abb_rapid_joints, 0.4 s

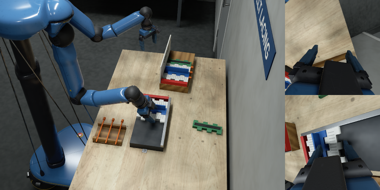R joints 40 -1 118 22 -94 0, 446 -411 921, 50 7 -86, -47 -82 -33, 70. L joints -9 33 84 1 -112 122, 617 124 971, 7 -3 -100, 92 39 6, 94. Torso joints 705. Base. Camera 15 -1497 2150, 24 69 -68, 94 -33 -1
T_ROB_R: MoveAbsJ [39.5,-1.2,117.7,21.8,-94.4,0.3], vmax, fine, tool0;
T_ROB_R: g_MoveTo 70.5;
T_ROB_L: MoveAbsJ [-9.3,32.7,84.0,1.2,-112.2,122.5], vmax, fine, tool0;
T_ROB_L: g_MoveTo 94.0;
Set_torso [704.6];
Set_base [0.0,0.0,0.0];

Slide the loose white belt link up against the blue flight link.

T_ROB_R: MoveAbsJ [39.7,-0.9,118.1,22.1,-95.1,0.3], vmax, fine, tool0;
Set_base [0.1,0.1,0.0];
